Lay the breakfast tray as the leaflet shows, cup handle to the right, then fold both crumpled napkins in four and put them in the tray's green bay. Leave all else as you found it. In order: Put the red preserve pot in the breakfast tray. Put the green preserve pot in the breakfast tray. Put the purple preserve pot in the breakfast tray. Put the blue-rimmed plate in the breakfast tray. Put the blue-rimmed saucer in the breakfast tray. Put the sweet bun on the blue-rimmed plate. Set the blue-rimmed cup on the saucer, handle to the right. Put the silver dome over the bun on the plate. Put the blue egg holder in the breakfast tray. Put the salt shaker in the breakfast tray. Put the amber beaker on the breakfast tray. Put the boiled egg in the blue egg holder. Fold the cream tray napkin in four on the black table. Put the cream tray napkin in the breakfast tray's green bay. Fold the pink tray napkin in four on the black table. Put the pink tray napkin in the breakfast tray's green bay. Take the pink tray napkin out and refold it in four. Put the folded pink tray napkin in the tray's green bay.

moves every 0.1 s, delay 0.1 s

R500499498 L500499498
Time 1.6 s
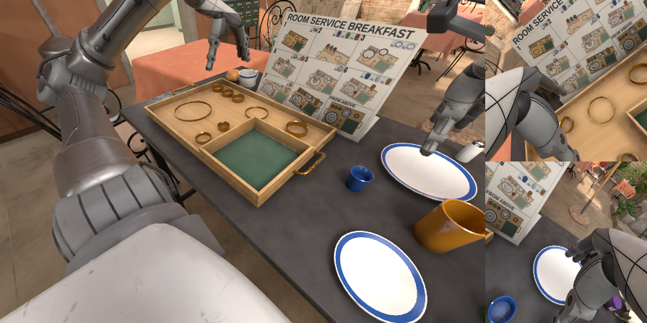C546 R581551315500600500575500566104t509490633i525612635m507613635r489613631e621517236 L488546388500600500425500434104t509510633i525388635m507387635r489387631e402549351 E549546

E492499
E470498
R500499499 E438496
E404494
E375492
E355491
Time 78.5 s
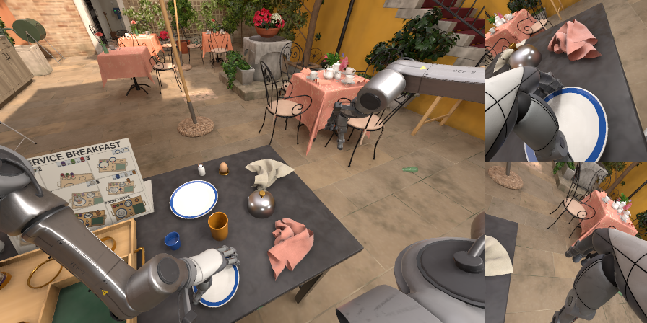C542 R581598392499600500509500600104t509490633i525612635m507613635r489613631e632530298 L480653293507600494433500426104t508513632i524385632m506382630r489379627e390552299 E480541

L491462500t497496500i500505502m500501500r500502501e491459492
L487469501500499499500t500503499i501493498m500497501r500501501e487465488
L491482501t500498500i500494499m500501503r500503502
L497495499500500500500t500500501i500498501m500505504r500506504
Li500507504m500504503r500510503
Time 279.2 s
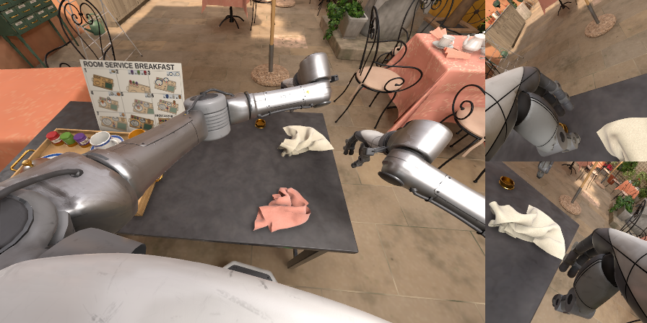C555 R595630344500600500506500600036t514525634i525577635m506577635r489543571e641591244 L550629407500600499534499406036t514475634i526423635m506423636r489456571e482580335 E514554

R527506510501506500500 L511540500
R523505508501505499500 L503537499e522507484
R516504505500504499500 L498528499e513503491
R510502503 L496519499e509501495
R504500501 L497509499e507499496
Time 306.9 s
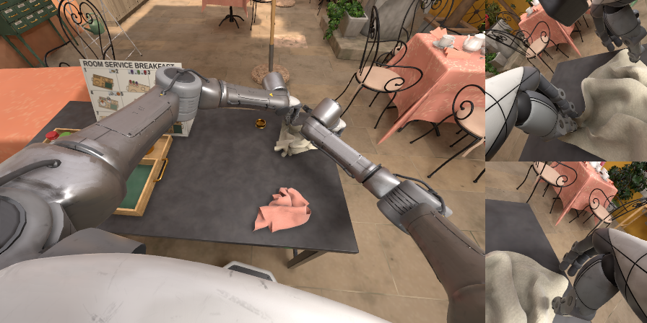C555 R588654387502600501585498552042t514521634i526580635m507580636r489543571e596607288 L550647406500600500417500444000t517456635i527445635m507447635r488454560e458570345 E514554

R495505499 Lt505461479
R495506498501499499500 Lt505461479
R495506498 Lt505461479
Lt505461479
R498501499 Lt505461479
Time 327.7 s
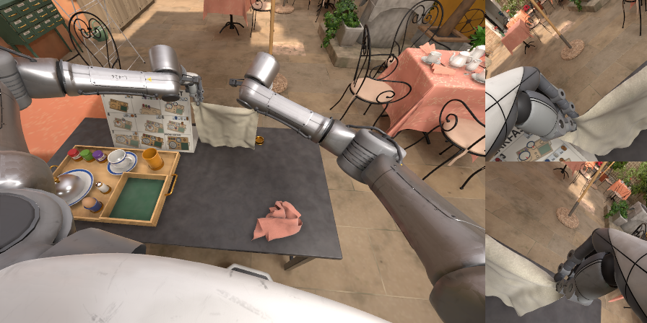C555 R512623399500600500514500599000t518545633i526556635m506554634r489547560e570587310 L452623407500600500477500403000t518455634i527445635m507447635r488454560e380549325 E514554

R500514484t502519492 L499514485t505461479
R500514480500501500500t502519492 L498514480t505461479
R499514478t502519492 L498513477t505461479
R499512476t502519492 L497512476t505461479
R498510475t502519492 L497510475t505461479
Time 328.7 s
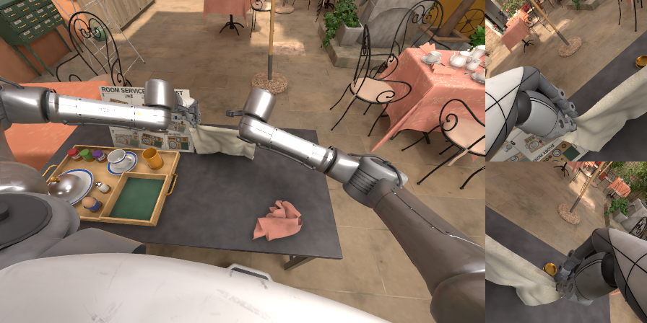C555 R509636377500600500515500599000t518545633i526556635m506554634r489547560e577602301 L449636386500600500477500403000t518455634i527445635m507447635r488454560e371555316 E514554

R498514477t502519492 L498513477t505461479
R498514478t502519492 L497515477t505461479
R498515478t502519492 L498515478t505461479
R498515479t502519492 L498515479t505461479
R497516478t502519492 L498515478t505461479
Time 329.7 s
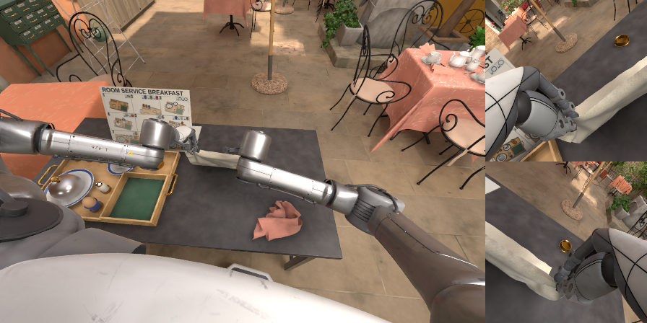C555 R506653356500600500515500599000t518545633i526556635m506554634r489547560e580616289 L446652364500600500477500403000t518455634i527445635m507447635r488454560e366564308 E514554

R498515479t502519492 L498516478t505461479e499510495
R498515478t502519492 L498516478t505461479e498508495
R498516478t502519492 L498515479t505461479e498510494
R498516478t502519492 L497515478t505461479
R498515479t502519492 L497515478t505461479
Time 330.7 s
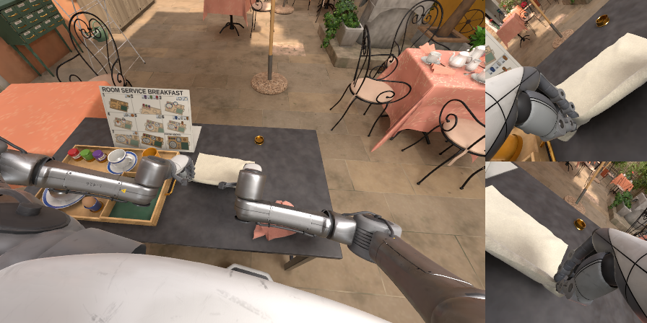C555 R503668336500600500515500599000t518545633i526556635m506554634r489547560e581627276 L443668345500600500477500403000t518455634i527445635m507447635r488454560e362575299 E514554

R498515479t502519492 L498515479t505461479
R497516478t502519492 L498515478t505461479
R497515479t502519492 L498515478t505461479e500510493
R498515480t502519492 L497514480t505461479
R499512483t502519492 L498512483t505461479
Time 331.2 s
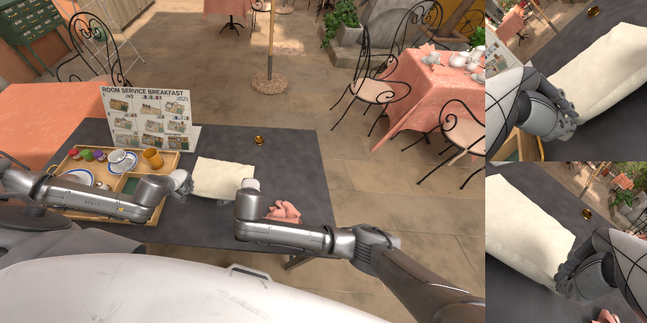C555 R502677326500600500515500599000t518545633i526556635m506554634r489547560e581632269 L442676334500600500477500403000t518455634i527445635m507447635r488454560e361581295 E514554

R499509486t502519492 L499510486t505461479
R499505491t502519492 L500506491t505461479
Rt502519492 L500502495t505461479
R501501498t502519492 Lt505461479
R501500499t502519492 Lt505461479
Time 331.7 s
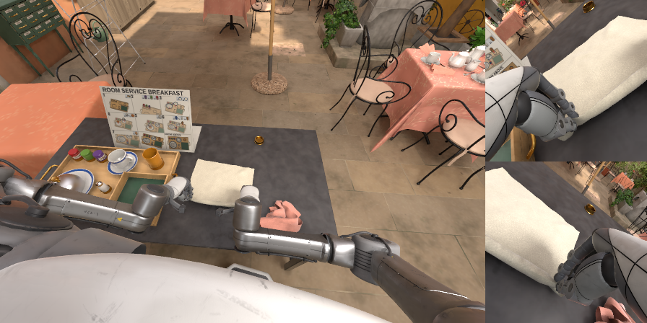C555 R501680322500600500515500599000t518545633i526556635m506554634r489547560e581633266 L441680331500600500477500403000t518455634i527445635m507447635r488454560e361583293 E514554

Rt502519492 Lt505461479
Rt502519492 Lt505461479
Rt502519492 Lt505461479
Rt502519492 Lt505461479
R501499500t502519492 Lt505461479
Rt502519492 Lt505461479
R501499499t502519492 Lt505461479
Rt502519492 Lt505461479
Rt502519492 Lt505461479
R501498500t502519492 L501498500t505461479
R501497502t502519492 L501496502t505461479
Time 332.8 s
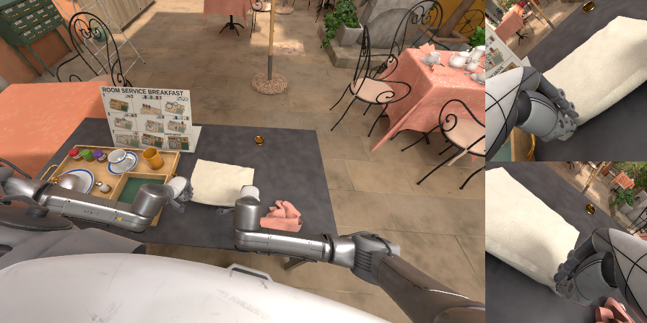C555 R501679322500600500515500599000t518545633i526556635m506554634r489547560e581633266 L441679331500600500477500403000t518455634i527445635m507447635r488454560e361583293 E514554

R501494505t502519492e501496507 L501493506t505461479
R502491507t502519492e501495509 L502491509t505461479
R502489509t502519492e500495509 L502489511t505461479
R502489511501501500500t502519492e499495508 L502487513t505461479
R502488511t502519492e498495509 L502487514t505461479
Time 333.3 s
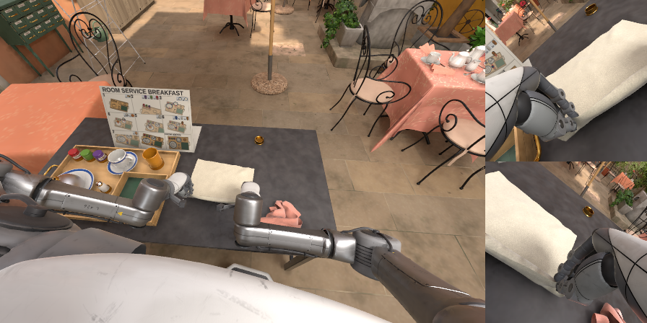C555 R502676326500600500515500599000t518545633i526556635m506554634r489547560e581631270 L442676335501600500477500403000t518455634i527445635m507447635r488454560e361580295 E514554

R502488511500501500500t502519492 L502487513501500501500t505461479
R502488511t502519492 L503487513t505461479
R502488511t502519492 L503486513500501500500t505461479
R502489511501501500500t502519492 L503487514500501500500t505461479
R502490512t502519492 L502488514t505461479
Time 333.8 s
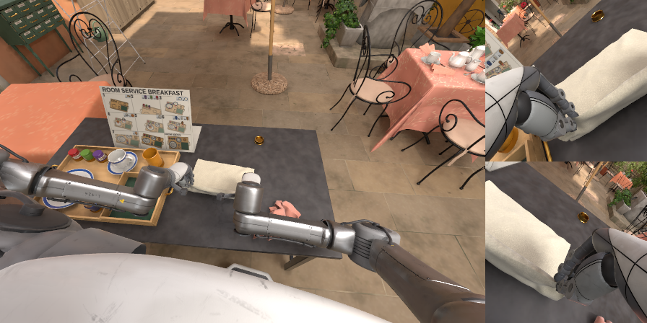C555 R503670333500600500517500599000t518545633i526556635m506554634r489547560e580629274 L443669343500600500476500403000t518455634i527445635m507447635r488454560e362575299 E514554

R502492513t502519492 L503490515t505461479
R503494514500501501500t502519492 L503492515t505461479
R503497514t502519492e499494509 L503496516t505461479e506495511
R503501514500501500500t502519492e499494509 L503500517500501500500t505461479
R503504514t502519492e498495508 L503503517t505461479
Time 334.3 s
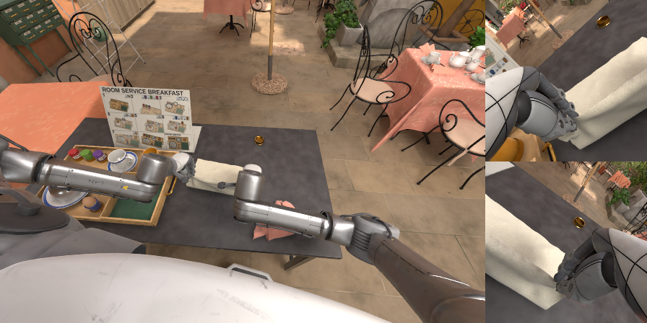C555 R504668340500600500518500598000t518545633i526556635m506554634r489547560e580626278 L444666351500600500476500403000t518455634i527445635m507447635r488454560e364573303 E514554

R502506513501501500500t502519492 L503506516500501500500t505461479
R502507512t502519492 L502508514501501500500t505461479
R503508512t502519492 L503509513501501500500t505461479
R503509512500501500500t502519492 L503509513t505461479
R503509511t502519492 L503510514500501500500t505461479
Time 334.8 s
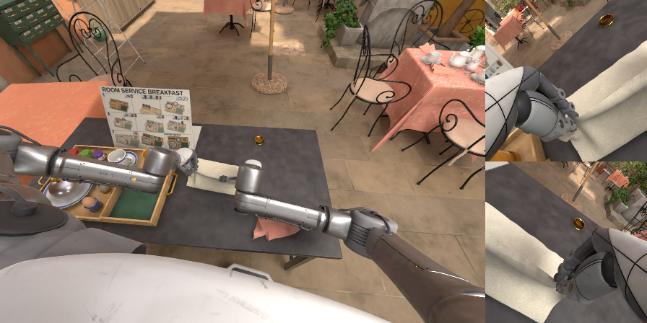C555 R505672347500600500519500598000t518545633i526556635m506554634r489547560e578625279 L445671360500600500474500403000t518455634i527445635m507447635r488454560e367576306 E514554

R503509511t502519492 L503510514t505461479
R503509511501501501500t502519492 L503510513501501500500t505461479
R502510510t502519492 L503510513t505461479
R502511509t502519492 L502511512t505461479
R502511509t502519492e495497505 L502512511500500500500t505461479
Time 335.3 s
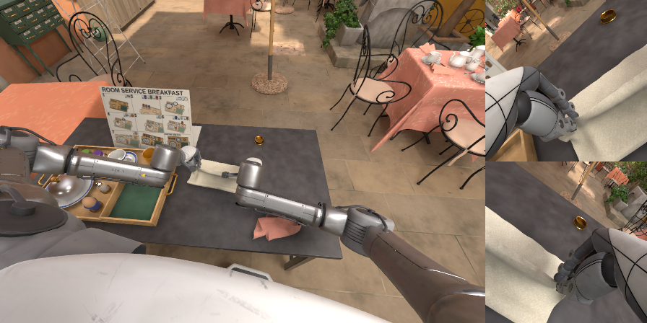C555 R505677353500600500521500598000t518545633i526556635m506554634r489547560e576625280 L446676367500600500473500404000t518455634i527445635m507447635r488454560e371581309 E514554

R502511509t502519492e495496506 L502513511t505461479
R502511508t502519492 L502513510t505461479
R502511507t502519492 L502512509t505461479
R502509505t502519492 L502509507t505461479
R501506503t502519492 L501506505t505461479
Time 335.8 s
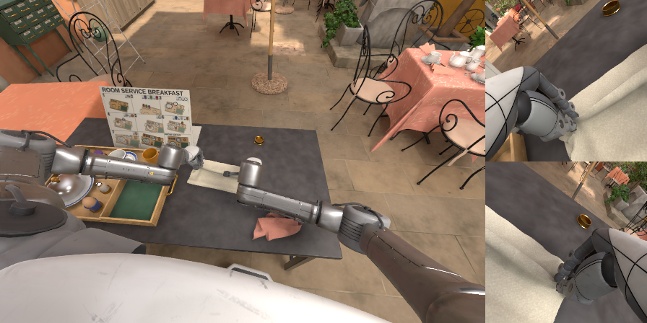C555 R506684358500600500521500598000t518545633i526556635m506554634r489547560e574624281 L447684372500600500472500404000t518455634i527445635m507447635r488454560e375586311 E514554

R501502501t502519492 Lt505461479
R501500500t502519492 Lt505461479
Rt502519492 L501499499t505461479
Rt502519492 Lt505461479
Rt502519492 Lt505461479
Rt502519492 Lt505461479
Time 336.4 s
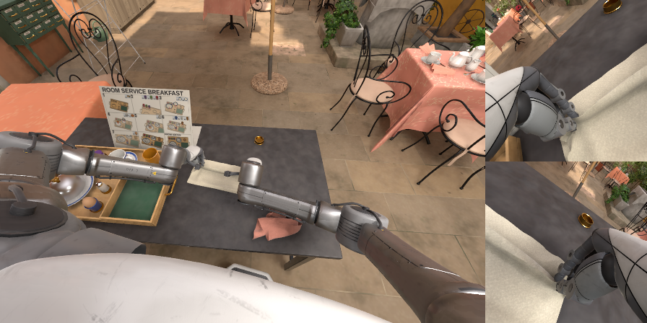C555 R506685359499600501521500598000t518545633i526556635m506554634r489547560e574625281 L447685374500600500473500404000t518455634i527445635m507447635r488454560e376587311 E514554

Rt502519492 Lt505461479
R500498498502500499500t502519492 L500498498502500500500t505461479
R500497498504501499500t502519492 L500497498504500499500t505461479
R500496498507501499500t502519492 L500495499507500498500t505461479
R500494498509500498500t502519492 L500494499509500497500t505461479
R500494498510500497500t502519492 L500494498510500497500t505461479e495511486
R500494498511500498500t502519492 L501494498511501497500t505461478e495511486
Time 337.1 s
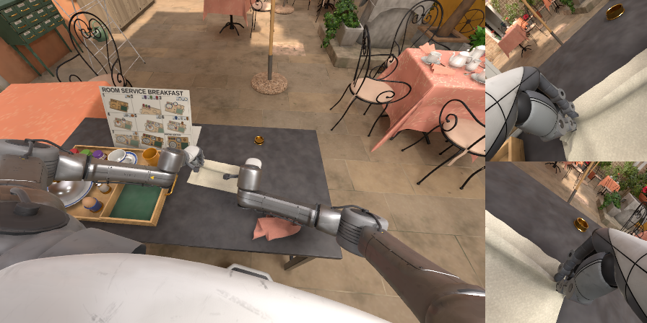C555 R506683359502599511521489597000t518545633i526556635m506554634r489547560e574626279 L447683374502599510473511404000t518456634i527445635m507447635r488454560e373590306 E514554

R501494498511500498500t502519492 L501494499511501497500t505461478
R501494498511500498500t502519492 L501494499511500496500t505461478
R501494498511500497500t502519492e500501498 L500494499511500496500t505461478
R501495498511500497500t502519492e499501499 L500494499512500497500t505461478
R500494499511500498500t502519492e499501499 L500494499512500497500t505461478
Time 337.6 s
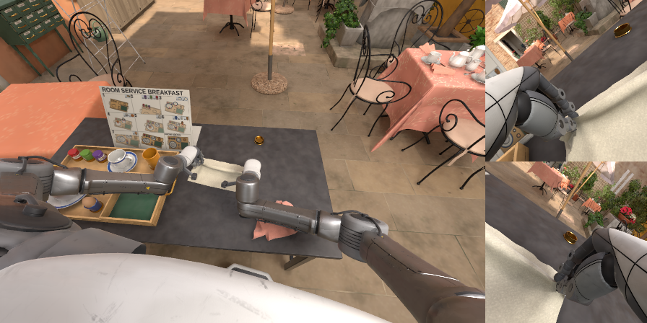C555 R506680359507595532520468592000t518545633i526556635m506553634r489547560e575627277 L447680375508595531473532409000t517456634i527445635m507448634r488454560e371597297 E514554

R500495499511500498500t502519492e498502498 L501495499511500496500t505461479
R501495499511500498500t502519492e497502498 L500495499510500496500t505461479
R501495498510500498500t502519492e497502498 L501495499510500497500t505461479
R500496498507500499500t502519492e498501500 L501496499508500498500t505461479
R500497499504500499500t502519492 L501498499505500499500t505461479
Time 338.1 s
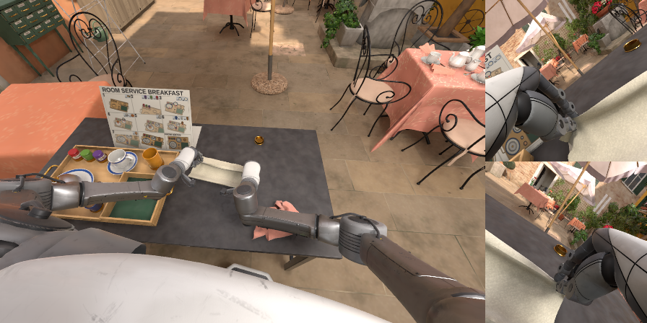C555 R506678360510588547519452586000t518545633i526556635m506553634r489547560e574629276 L447678376513588546475547415000t517456635i527445635m507448634r488454560e371603290 E514554

Rt502519492 L500498500t505461479
R501499499t502519492 Lt505461479
Rt502519492 Lt505461479
Rt502519492 Lt505461479
Rt502519492 Lt505461479
Rt502519492 Lt505461479
Rt502519492 Lt505461479
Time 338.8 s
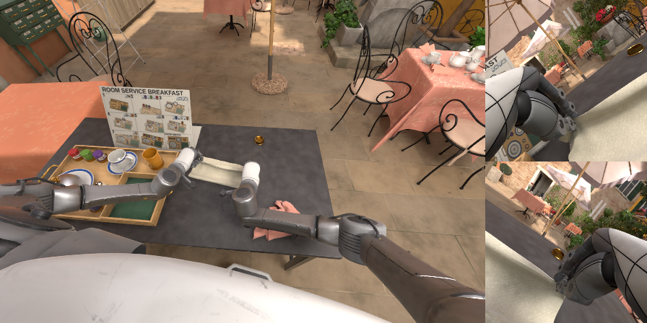C555 R506677360511587548518451585000t518545633i526556635m506553634r489547560e574628276 L447677376514587548476550417000t517456635i527445635m507448634r488454560e371603289 E514554

Rt502519492 Lt505461479
Rt502519492 Lt505461479
Rt502519492 Lt505461479
Rt502519492 Lt505461479
Rt502519492 Lt505461479
Rt502519492 Lt505461479
Rt502519492 Lt505461479
Rt502519492 Lt505461479
Rt502519492 Lt505461479
Rt502519492 Lt505461479
Rt502519492 Lt505461479
Rt502519492 Lt505461479
Rt502519492 Lt505461479
Rt502519492 Lt505461479
Rt502519492 Lt505461479
Rt502519492 Lt505461479
Rt502519492 Lt505461479
Rt502519492 Lt505461479
Rt502519492 Lt505461479
Rt502519492 Lt505461479
Rt502519492 Lt505461479
Rt502519492 Lt505461479
Rt502519492 Lt505461479
Rt502519492 Lt505461479
Rt502519492 Lt505461479
Rt502519492 Lt505461479
Rt502519492 Lt505461479
Rt502519492 Lt505461479
Rt502519492 Lt505461479
Rt502519492 Lt505461479
Rt502519492 Lt505461479
Rt502519492 Lt505461479
Rt502519492 Lt505461479
R501500499t502519492 L501500499t505461479
R501501499t502519492 L501501498t505461479
R501503498501500500500t502519492 L501503498t505461479
R500505497t502519492 L500504497t505461479
R500507497t502519492 L500506497t505461479
R501507498t502519492 L500507497t505461479
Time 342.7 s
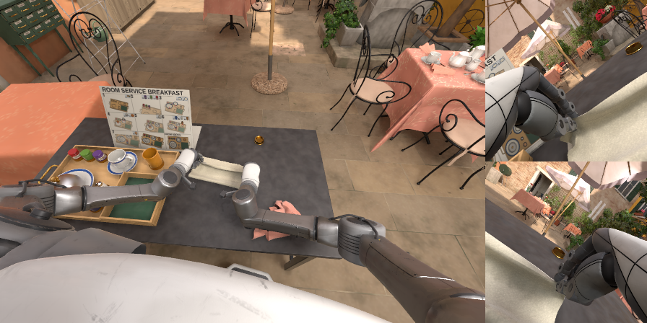C555 R506680359511586549518450585000t518545633i526556635m506553634r489547560e574629276 L447680375514587548476550417000t517456635i527445635m507448634r488454560e371605289 E514554

R501507498t502519492 L501507498t505461479
R500507497t502519492 L501506498t505461479
R500506497t502519492 L500505498t505461479
R501505498t502519492 L500505497t505461479
R501504498t502519492 L501504498t505461479
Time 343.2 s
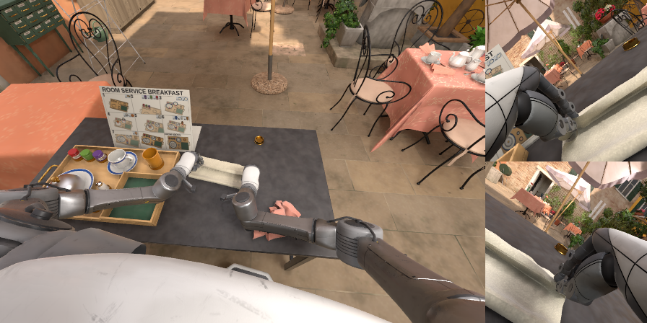C555 R506683359511586549518450585000t518545633i526556635m506553634r489547560e573630274 L447683375514587548476550417000t517456635i527445635m507448634r488454560e373607288 E514554

R501503498t502519492 L501502498t505461479
Rt502519492 L500500499500501500500t505461479
Rt502519492 Lt505461479
Rt502519492 L500499499t505461479
Rt502519492 Lt505461479
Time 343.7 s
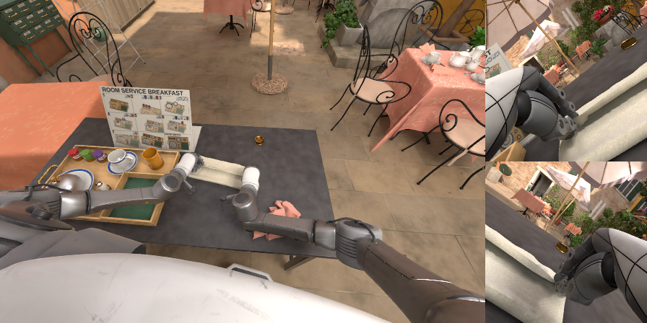C555 R506684359511587549518450585000t518545633i526556635m506553634r489547560e572630274 L447684374514587548475550417000t517456635i527445635m507448634r488454560e373607288 E514554

R501500500t502519492 L501499499t505461479
R501499502t502519492 L501498501t505461479
R501499503t502519492 L502498504500499500500t505461479
R501498504t502519492 L502498505t505461479
R501498504t502519492 L502498504t505461479
R501498503t502519492 Lt505461479
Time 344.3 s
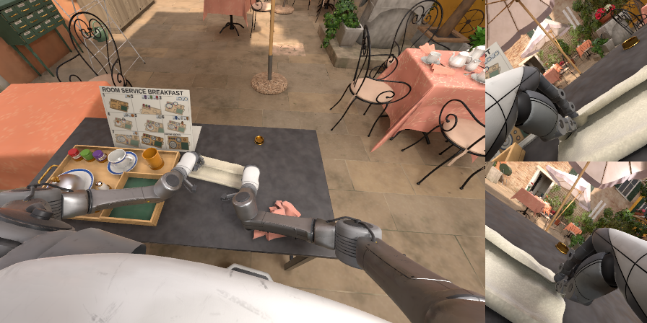C555 R506684361511587549518450585000t518545633i526556635m506553634r489547560e572630275 L447684376514587548476550417000t517456635i527445635m507448634r488454560e374608289 E514554

Rt502519492 L501498500t505461479
Rt502519492 Lt505461479
Rt502519492 Lt505461479
Rt502519492 Lt505461479
Rt502518493i497491496m500493496 Lt505463480i494516492m498516490
Rt500506497i498500499m500502499r500498504 Lt502480490i497505497m499504496r501501504
Rt498491500i500513501m501514501r500497508 Lt499504498i500489500m500487500r501503507
Rt497483501i501519501m500519501r500499508 Lt497516500i499482501m500482501r500501506
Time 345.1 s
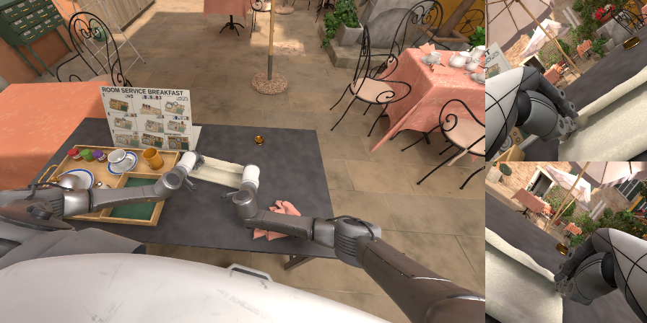C555 R506684361511587549518450585000t518545632i526560635m506557634r489545564e572630275 L448684377514587548476550417000t518455633i526442635m506445633r489455564e374608289 E514554

Rt497480502i500516500m500519502r500499506 Lt497519500i499482500m501478502r500501506
Rt498488501i500508499m500510500r500499504 Lt497516501i499489500m501487501r500500505
Rt499496500i499501499m500503500r500499503 Lt499505500m500495500
hold
Rm500499500 Li500501500m500501500
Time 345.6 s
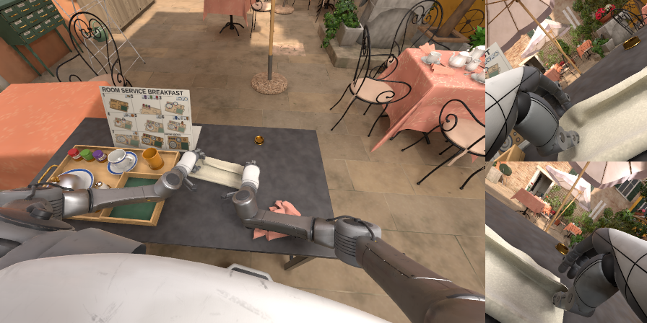C555 R506684361511587549518450585030t515527634i525574635m507574635r489543571e572630275 L448684377514587548476550417031t515473634i525426635m507426635r489456571e374608289 E514554

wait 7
R501496498 L501495499
R501491498 L501491498
R501485497500500501500e506496504 L500484497e494491503
R501481496e508495505 L500480496e492487504
R502478495496499501500e511494505 L500478496496502501500
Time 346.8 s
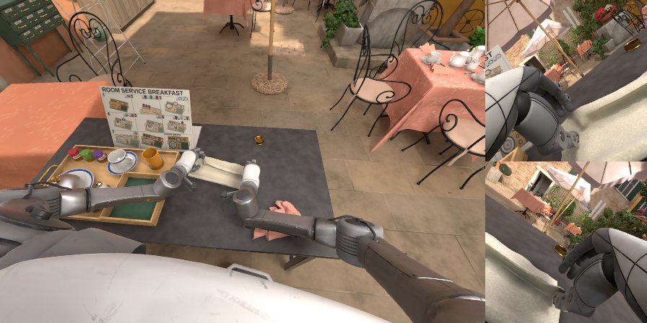C555 R507680360510587549519450585030t515527634i525574635m507574635r489543571e574629276 L447680376514587548476550417030t515473634i525427635m507426635r489456571e371604289 E514554

R505478494491498501500e514493504 L499478496492503503500
R506478493488497502500e516492505 L499477495489505504500
R507479493487497503500e516491506 L499478494487506505500
R507479493486497502500 L499479494487505505500
R507481493487497502500 L499480494488504504500
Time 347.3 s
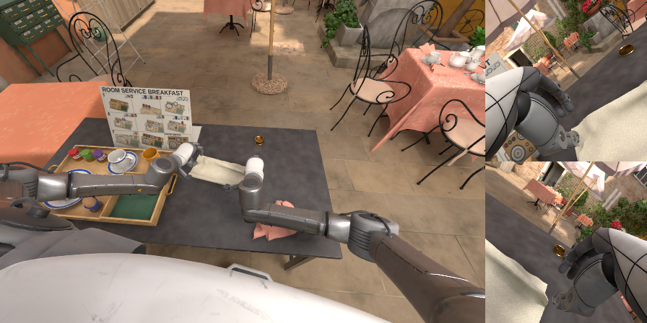C555 R509670357505594533516466593030t515527634i525574635m507574635r489543571e583625278 L447670373511594532467534412030t515472634i525427635m507426635r489456571e366587297 E514554

R505484493490498501500 L499485495490504503500
R504489495494499501500 L499489496493503502500
R502494497
R501497498499500500500
R500499499499500500500 L500499499500500501500
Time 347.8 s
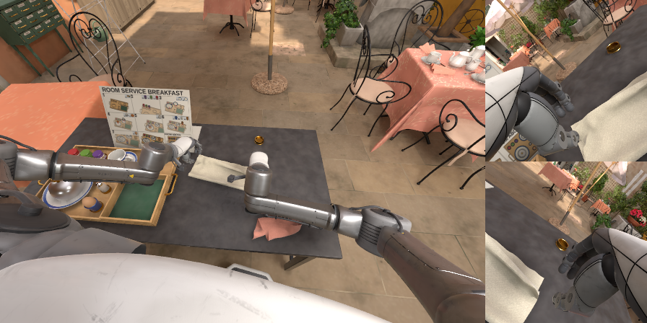C555 R510664354503598521514479597030t515527634i525574635m507574635r489543571e585623279 L446664371509598519462521410030t515472634i525427635m507426635r489456571e364578301 E514554

R500499499
hold
Rt500498500i500503500m500503500 Lt500503500i500497500m500497500
R498500500499500500500t499494500i500506500m500506500 L501498498500501500500t499506500i500493500m500494500
R494502502498501501500t499491500i500509500m500509500 L500498499500503500500t499506500m500494500
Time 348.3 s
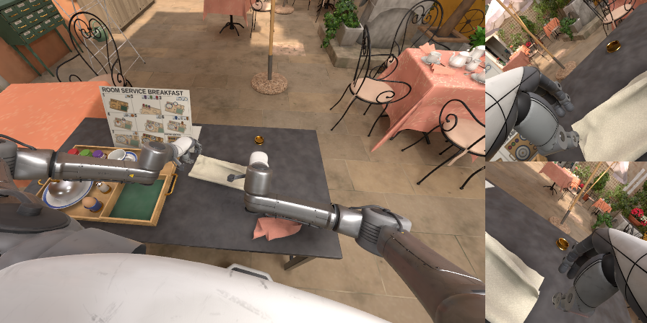C555 R510665355503598519514480597037t514524634i525578635m507578635r489543571e585623280 L446664371508598519461521410038t514476634i525422635m507422635r489456571e364578302 E514554

R489503504496502501500t498489500i500510500m500511500 L498498499499504500500
R485505505494502501500t498491500i500509500m500510500 L496498499499506501500
R481505507493502501500t499494500m500506500e477496513 L496497499499507501500
R478506509492502502500e473494514 L496496500499508501500
R477507509491503502500e470494514 L496496499498509501500
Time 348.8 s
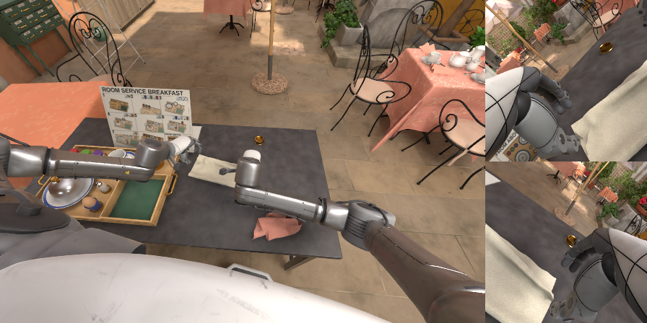C555 R501668358501600509518491598058t513514634i526588635m507589635r489543571e574622284 L444664371509598517452519415043t514479634i525420635m507420635r489456571e363574301 E514554

R477508509491503502500 L495496499498510502500
R477507509492503502500 L495497499498509502500
R476507509492502502500 L495496499498509501500
R476507509491502502500 L495497499498509501500
R476507509491503502500e469483516 L495496499498509501500
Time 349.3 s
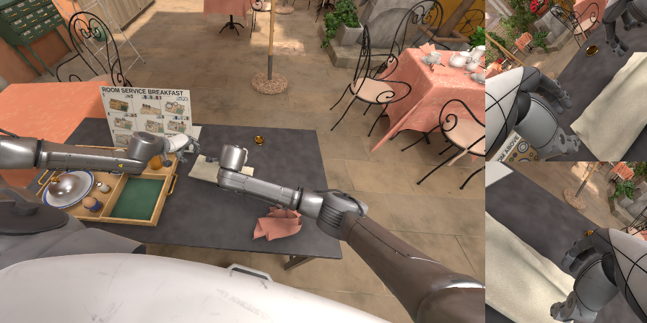C555 R489673362498600492523508597059t512513634i526588635m507589635r489543571e558619290 L441663371509599512438515423043t514479634i525420635m507420635r489456571e363568302 E514554

R476507509492503502500e471478520 L496496499498509501500
R477507510492503502500e470475519 L496496499498509502500
R479510508492503503500e469477515 L495496500498509502500
R482512506492502502500e468477512 L495496499498509501500
R491514503e479484508 L496496498499508501500
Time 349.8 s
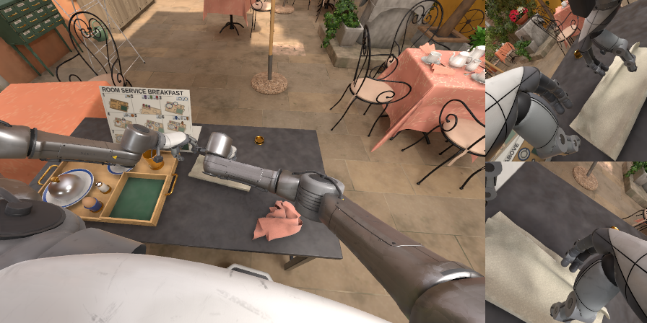C555 R476679367494597475527526593059t512513634i526588635m507589635r489543571e543608298 L438661371508599507425510435043t514479634i525420635m507420635r489456571e364562305 E514554

R498514500499501501500e490491505 L497497499499507501500
R503512497e497496503 L499497499499505501500
R504508497e498497502 L500497499499504501500
R503504498
hold
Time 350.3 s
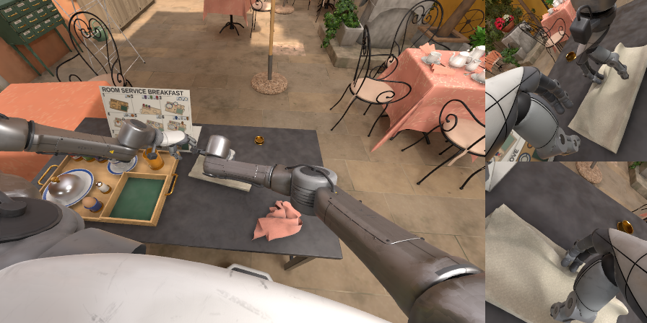C555 R477684367493597475527526593059t512513634i526588635m507589635r489543571e541605300 L437661371507600505420509441043t514479634i525420635m507420635r489456571e364559307 E514554

hold
hold
R503499497
R506499496e505496504 L501499499
R510498495e511494506
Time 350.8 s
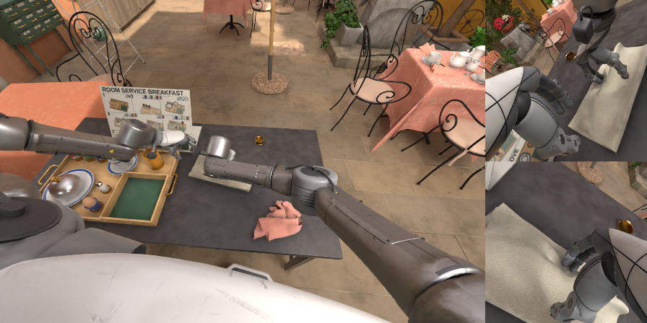C555 R478685366493597475527526593059t512513634i526588635m507589635r489543571e543605300 L438661371507600505420509441043t514479634i525420635m507420635r489456571e365559307 E514554

R513498495e514494506
R515498494e516496505
R515499494e515496505
R514499494499499500500
R514499494
